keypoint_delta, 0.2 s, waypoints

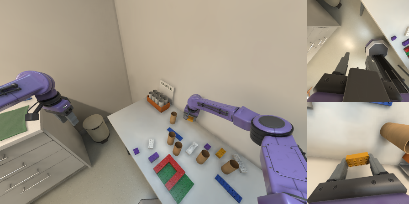R 275 640 519, 11 98 19, -87 0 50, 62. L -399 410 313, 0 100 0, 97 0 -25, 51. Base. Camera 716, 0 68 74, 100 0 0

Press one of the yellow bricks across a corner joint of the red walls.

R473447470475500547472501464 L500500500495500501504500499 B500500500
